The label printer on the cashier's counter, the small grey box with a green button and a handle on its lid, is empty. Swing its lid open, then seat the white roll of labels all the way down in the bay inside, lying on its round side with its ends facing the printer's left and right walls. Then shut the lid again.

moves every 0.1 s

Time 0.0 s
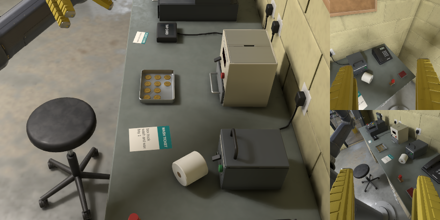C546 R442626319530545584584530454111e451671228 L464606422570547445448480417110e434638516

R500500500500500500494 L500500500500500500496
R508499499 L504502501502501499500
R521496499499501499483 L509505501504502498491
R536494499498503499500 L515509502506503498500
R547492499498504498486 L517511503507503498485
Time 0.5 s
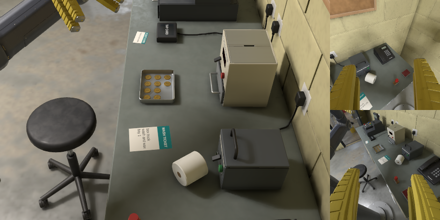C546 R453625318532547582583528452092e450671227 L469609423569548446445487417098e434639516

R554493500498504498500e502497501 L520512503508504497500
R556495502498504498487e506497505 L522514503509505496492
R556499506497504498500e509497508 L524516503510505496500
R555501509497504497487e511497510 L525517504510505496492
R555503511498504497500e513498513 L526519503510505496500
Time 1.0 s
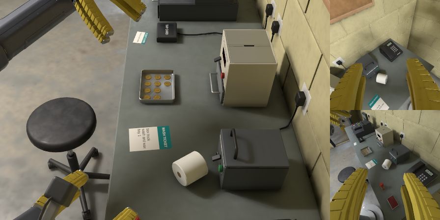C546 R481624321538549578581523446066e454669230 L481617424568553449438504422082e434644517

R555505513498504498488e514499515 L526520503510505496492
R554507516498504498500 L525520502510504496500
R552509518498504498490 L526522502510504496492
R551512520499504498500 L526523503510505496500
R550514522499504497490 L525524503510505496493
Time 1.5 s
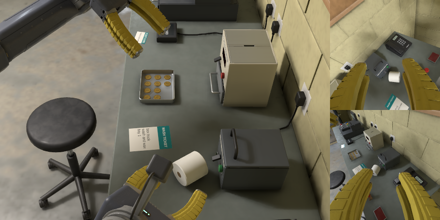C546 R509628330543551575578520441049e462668239 L494628426567558453432523430066e435649517

R549516524498504497500e518506526 L524524502510505496500
R547517525498504498490e518506528 L524525502510504496492
R545519527498503498500e517507528 L524525501509504496500
R543521528498503498490 L523526501509505496492
R542523529498503498500 L523526501509505496500
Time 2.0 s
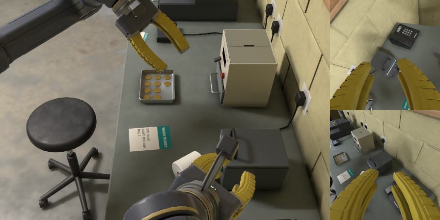C546 R532638344548552570576515437028e471671253 L507642426567561457428539442050e436654516

R541524530499503498490 L522527501509504496493
R540525532499503498500 L522528501509504496500
R538527533498504498490 L521528501510504496493
R536528534498504498500 L520529500510504496500
R534529533499503498493e510514536 L519528499509505496493
